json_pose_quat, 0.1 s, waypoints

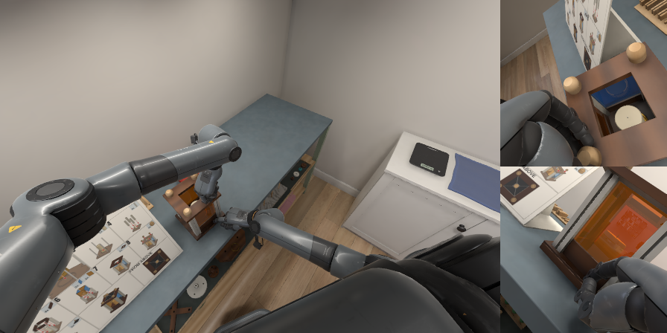R 485 -74 5, 22 25 -94, 64 69 34, 0, tips 35 77 94, 30 110 121, 6 40 65, -13 37 60. L 545 -40 200, 20 -23 -95, 63 -71 30, 21, tips 17 -28 124, 25 -65 125, 6 -65 124, -13 -42 56. Base. Camera 119 -27 800, 61 -23 -76, -35 -94 0
{"right": {"position": [0.485, -0.074, 0.005], "rotation": [0.059, 0.356, 0.919, 0.161], "gripper": 0.000, "thumb": [0.035, 0.077, 0.094], "index": [0.030, 0.110, 0.121], "middle": [0.006, 0.040, 0.065], "ring": [-0.013, 0.037, 0.060]}, "left": {"position": [0.545, -0.040, 0.200], "rotation": [0.142, 0.924, 0.350, 0.053], "gripper": 0.021, "thumb": [0.017, -0.028, 0.124], "index": [0.025, -0.065, 0.125], "middle": [0.006, -0.065, 0.124], "ring": [-0.013, -0.042, 0.056]}, "base": [0.000, 0.000, 0.000]}

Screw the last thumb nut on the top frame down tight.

{"right": {"position": [0.485, -0.076, -0.004], "rotation": [0.055, 0.357, 0.921, 0.147], "thumb": [0.036, 0.078, 0.095], "index": [0.030, 0.098, 0.124], "middle": [0.006, 0.039, 0.065]}, "left": {"position": [0.548, -0.041, 0.198], "rotation": [0.136, 0.866, 0.475, 0.076], "gripper": 0.025, "thumb": [0.017, -0.027, 0.124], "index": [0.025, -0.068, 0.125], "middle": [0.006, -0.067, 0.124]}}
